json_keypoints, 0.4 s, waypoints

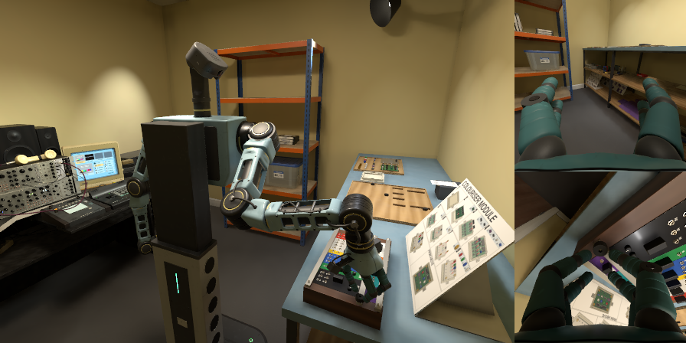R -137 -602 939, 19 -17 -97, 67 74 0, 22, tips 18 -19 131, 19 19 131, -19 19 131, -19 -19 131. L 205 261 733, 83 -54 10, -55 -83 4, 112, tips 19 66 131, 19 -66 131, -19 -66 131, -19 66 131. Base. Camera -730 -601 1401, 86 42 -28, 44 -90 -2
{"right": {"points": [-159.0, -581.5, 1054.7, -150.7, -617.3, 938.6, -122.5, -586.4, 938.6], "thumb": [18.4, -19.0, 130.6], "index": [18.6, 19.0, 131.2], "middle": [-18.6, 19.2, 131.3], "ring": [-18.6, -19.0, 130.8]}, "left": {"points": [104.5, 325.8, 720.7, 168.4, 205.6, 735.0, 240.7, 315.5, 730.0], "thumb": [18.6, 66.1, 131.1], "index": [18.6, -66.0, 131.1], "middle": [-18.6, -66.0, 131.1], "ring": [-18.6, 66.1, 131.0]}, "base": [0.0, 0.0, 0.000]}

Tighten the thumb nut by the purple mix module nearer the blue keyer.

{"right": {"points": [-162.1, -587.7, 1048.9, -137.1, -614.5, 932.8, -127.9, -573.6, 932.9], "index": [18.6, 18.4, 131.1], "middle": [-18.6, 18.7, 130.8], "ring": [-18.6, -19.1, 130.9]}, "left": {"points": [104.4, 325.7, 720.9, 168.3, 205.4, 735.0, 240.6, 315.4, 730.1]}, "base": [0.1, -0.1, 0.000]}
